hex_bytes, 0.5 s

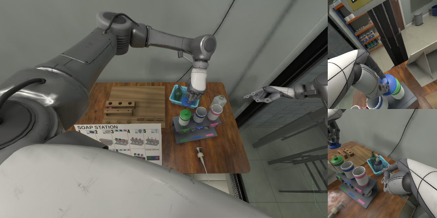R 451 546 355, -48 82 -32, -43 10 90, 0, tips 27 85 103, 30 114 134, 5 43 70, -11 40 63. L 114 509 371, -14 99 -4, -2 4 100, 5, tips 16 -36 134, 17 -66 135, 7 -49 67, -11 -47 60. Base. Head 22 58. Camera 846, 0 85 53, 100 0 0

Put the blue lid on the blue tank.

7FE7FD7FF800800800FFF80080080080080080080080080080080080048D7587098A390B3D5FFF8087F27F8800800800800800800800800800800800800800800
